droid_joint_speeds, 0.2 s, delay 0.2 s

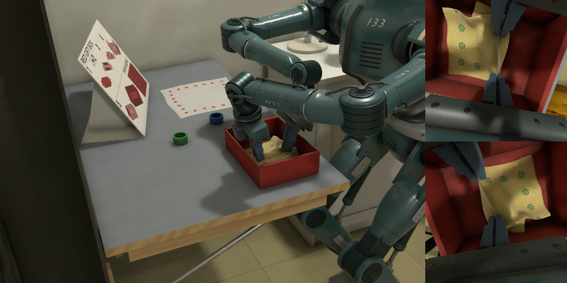R joints 86 8 -97 112 -107 91 -74, 349 29 823, 21 -6 -98, -3 -100 6, 2. L joints 84 20 -91 87 97 -89 -116, 437 39 826, -22 -5 -97, 3 100 -6, 3. Torso joints 303. Base. Camera 919 1026 1488, -30 -82 -49, -92 37 -7

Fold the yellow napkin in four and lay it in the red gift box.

[-0.05, -0.09, -0.05, -0.11, -0.05, -0.04, 0.00, 0.96, -0.05, 0.07, -0.04, 0.01, -0.04, 0.05, -0.07, 0.96, -0.002, 0.000, 0.000, 0.00]
